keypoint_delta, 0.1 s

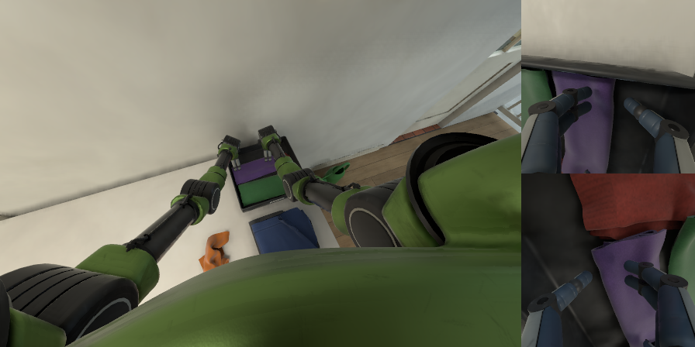R 39 908 561, 7 98 -20, 12 -21 -97, 44, tips 0 -31 146, 12 30 147, -12 30 146. L -146 909 499, 6 98 -21, -31 21 93, 44, tips 0 31 146, 12 -30 147, -12 -30 147. Base. Camera 955, 0 90 44, 100 0 0

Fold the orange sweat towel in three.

R500493501498499503498501503t500500499i500500500m500501500 L500492501500499500497503508t500500500i500500500m500500500 B500500500
